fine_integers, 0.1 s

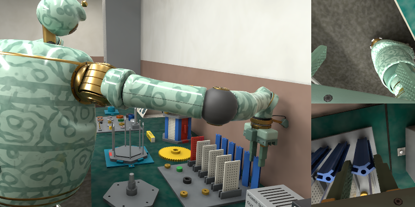R 454 -594 131, 0 0 -100, -63 -78 0, 34. L 382 399 323, 0 1 -100, 0 -100 -1, 110. Base. Camera -400 -737 487, 82 54 -20, 55 -83 1
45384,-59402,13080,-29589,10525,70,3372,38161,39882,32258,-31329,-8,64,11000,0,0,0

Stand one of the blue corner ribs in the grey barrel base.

45422,-59406,13530,-29590,10514,28,2903,38162,39880,32259,-31330,-8,64,11000,2,-3,0
